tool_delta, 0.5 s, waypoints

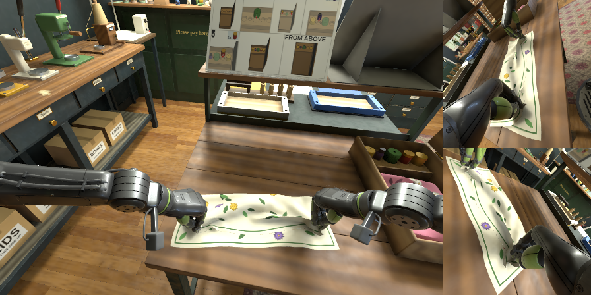R 269 504 293, 0 100 1, -56 -1 83, 0, tips 14 46 123, 22 50 125, 2 49 126, -13 47 122, -27 49 109. L -65 505 276, 0 100 2, -90 1 -44, 0, tips 13 -54 120, 21 -47 124, 1 -56 128, -13 -47 122, -28 -49 109. Base. Head 0 40. Camera 540, 1 64 76, 100 -2 0

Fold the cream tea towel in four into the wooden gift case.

R507485503500500497500t504525487i497484492m503490494r500500500l500500500 L512510502500500505500t506482489i499511494m503515492r500499500l500500500 B500500500
